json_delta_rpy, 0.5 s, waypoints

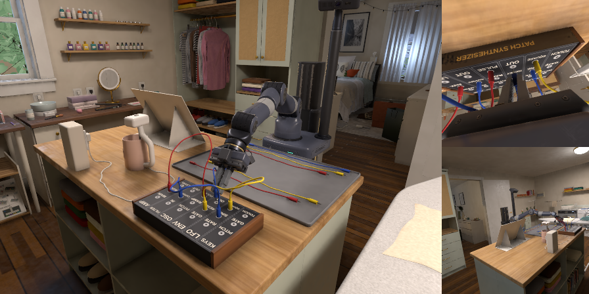R 868 220 85, 69 12 -71, -16 99 1, 11. Base. Camera 1377 697 470, -69 -63 -34, -67 74 -1

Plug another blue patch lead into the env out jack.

{"arm": {"position": {"x": -1.0, "y": 0.7, "z": -11.6}, "rotation": {"roll": 0.3, "pitch": -0.3, "yaw": 0.0}, "grip": 0.00}, "base": {"forward": 0.1, "left": 0.0, "turn_left": 0.0}}
